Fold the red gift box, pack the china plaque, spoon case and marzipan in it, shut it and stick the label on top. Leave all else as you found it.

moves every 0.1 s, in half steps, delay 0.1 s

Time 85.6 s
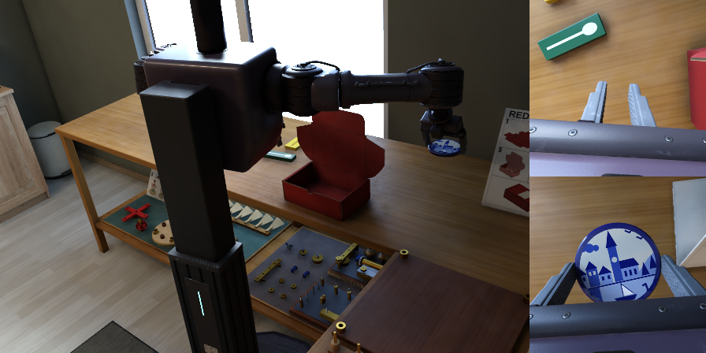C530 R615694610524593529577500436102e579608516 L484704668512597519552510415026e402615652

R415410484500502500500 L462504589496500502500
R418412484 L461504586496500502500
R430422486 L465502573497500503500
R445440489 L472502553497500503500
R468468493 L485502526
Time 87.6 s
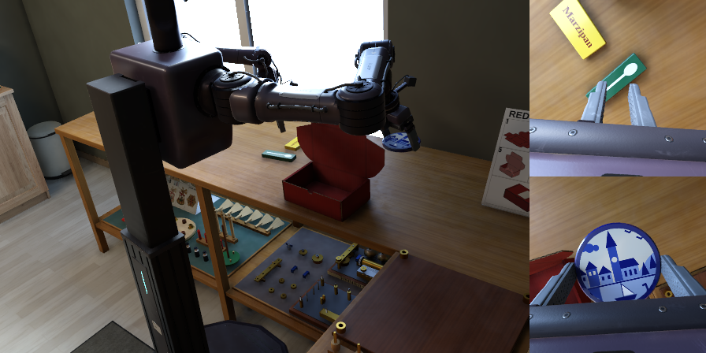C530 R574668573532593519551499414102e529603485 L491705695514599510520507402026e406614679

hold
hold
hold
hold
hold
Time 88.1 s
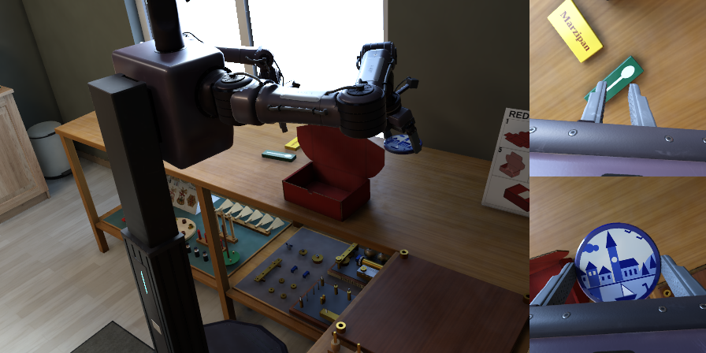C530 R575669572532593519551500414102e528603484 L492704694514598511520508402026e407614680

hold
hold
hold
R475512513500498500500
R452526530500494500500
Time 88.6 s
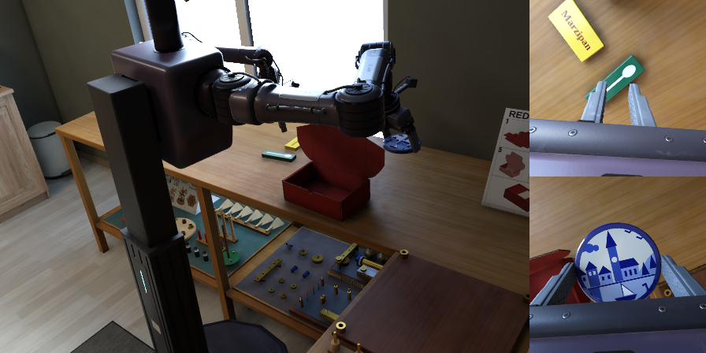C530 R574669572532593519551500414102e528603484 L492704694514598511520508402026e407614680

R432538544500492500500
R421544553500492500500
R414546558500490500500
R414544558500490500500
R416544556500490500500e533516593 L494500498
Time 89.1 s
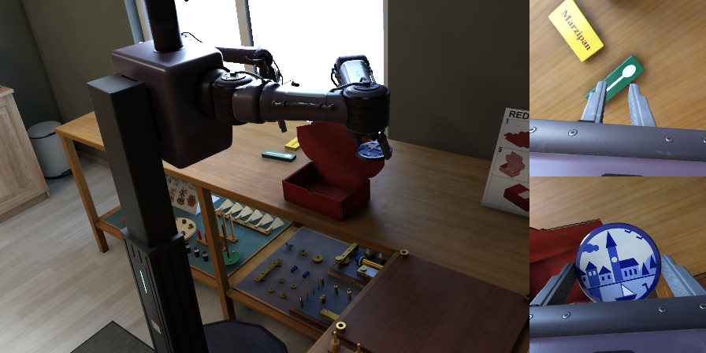C530 R555680586531593521558500418102e532606493 L492704694514598511520508402026e407614680

R417542558500490500500e529514600
R416542559500490500500
R416544559500488500500
R417546558500488500500
R417548558502490501500
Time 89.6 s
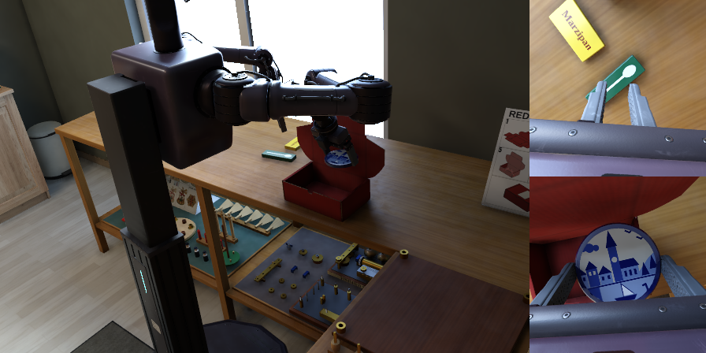C530 R533693603529593524566499425102e538611514 L492704694514598511520508402026e406614680

R423552557502490501500e492536597
R430558553500490500500e485536593
R447556542500490500500e483536570
R466552526500492500500e484534545
R485530511e492518525
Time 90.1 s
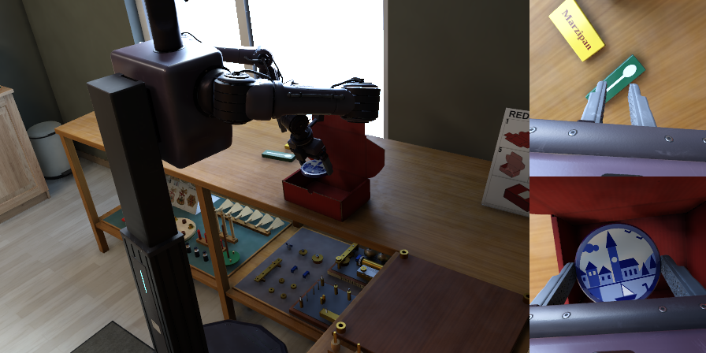C530 R515708618526593527572500431102e536620536 L491704694514598510520508402026e406614680

hold
R497500495
hold
R497504497
R500526497500498500500
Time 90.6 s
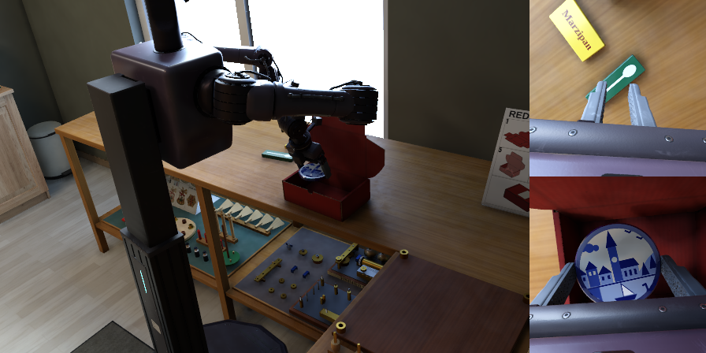C530 R515710618525593528573500432102e535622538 L491704694514598511520508402026e406614680

R503550497
R504564495
R503568497e486528519
R500562500
R498550499
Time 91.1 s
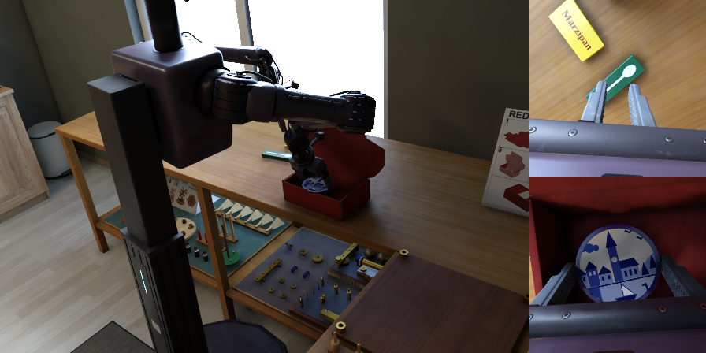C530 R516725619525593528574500432102e533628538 L492704694514598510520508402026e406613680

R497536497
R497522497
R497512495
hold
hold
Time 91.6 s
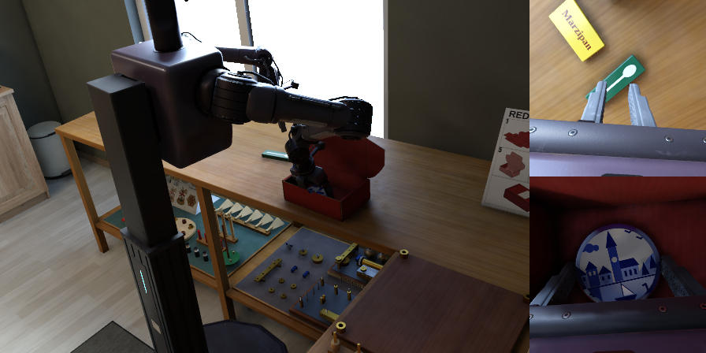C530 R516732619525593528574500432102e532632539 L491704694514598510520508402026e406613680

R498502496498500499510 L495502496500500500538
hold
R498502496500500500500
hold
hold
hold
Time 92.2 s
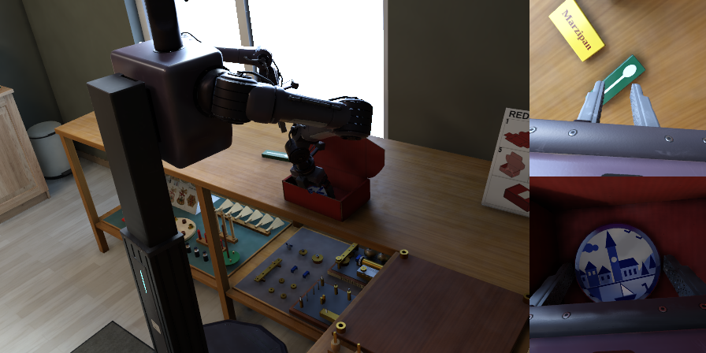C530 R516733619525593528574500433110e532632539 L491704694514598510520508402038e406614680

hold
hold
R498490499 L480504501497514497500
R498466499 L454510513491540495500
R497442497e506476511 L431516524489558491500
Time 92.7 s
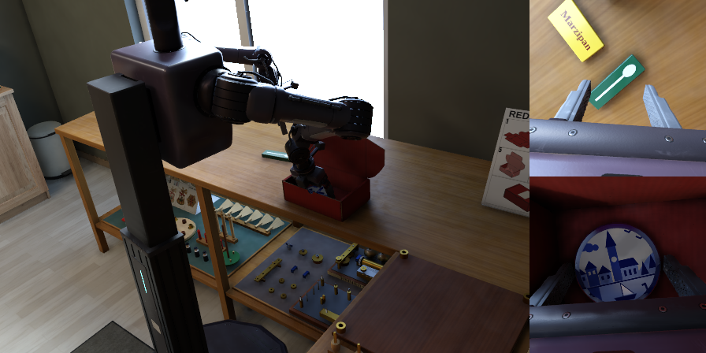C530 R516732619525593528574500433110e532631539 L490705695515598509515507401064e404613681

R494424498e509466511 L427518526488562487500
R503414487496492499500e511458502 L432522523489562485500
R516416466489480498500e516448488 L443526516492564482500
R533432441483468498500 L460524510495548485500
R548458415480460498500 L480510501499522492500
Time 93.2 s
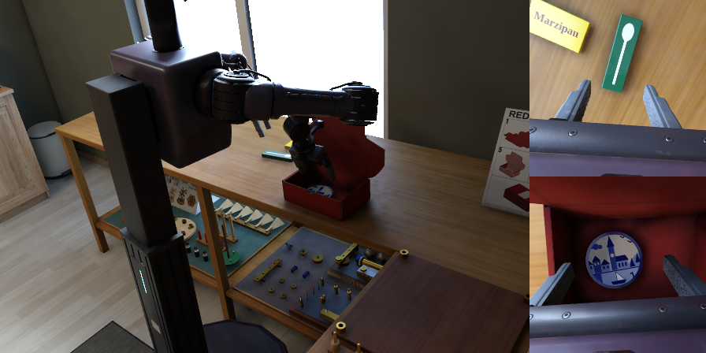C530 R517711616524593526579497438110e536620535 L473710702527596487459499409064e386613682

R557480399482458500500
R561490391483460501500
R563496393483462501500
R562500397483462501500e490480433
R562502397486462501500e484484443
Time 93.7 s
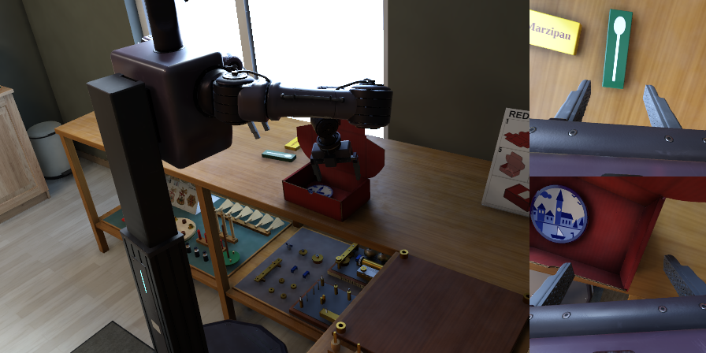C530 R533704590516597518596489473110e536611506 L471711702529594484451500413064e384613682

R561502394486464501500e484486449
R561504391486464501500
R563504393487462502500
R561504394488462505500
R560502396488462505500
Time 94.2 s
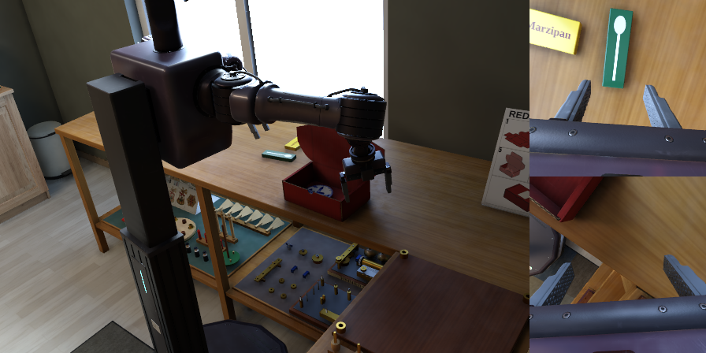C530 R551704562509599511599490510110e527607484 L471711702529594484451500413064e384613682

R560502396489462504500
R561502394490460505500
R553500403490464505500
R542500422492472503500
R527502449495480503500
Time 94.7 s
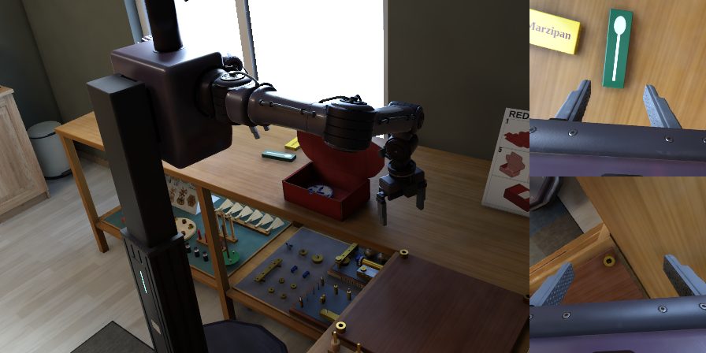C530 R568705535501600503590497544110e521607474 L471711702529594484451500413064e384613682

R508500475
hold
R496500499
hold
hold
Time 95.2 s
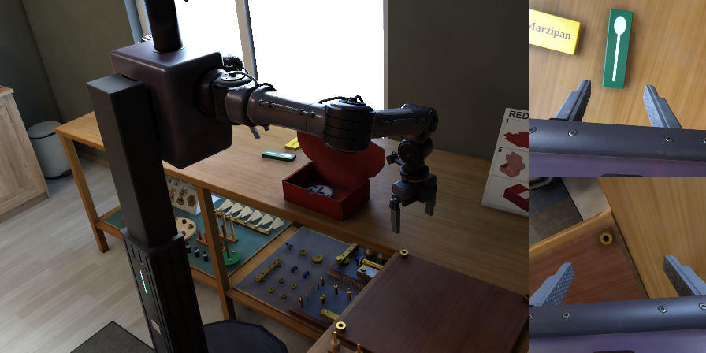C530 R572705528500600501585500552110e520607474 L471711702529594484451500413064e384613682

hold
R498502496
R500502494
hold
hold
hold
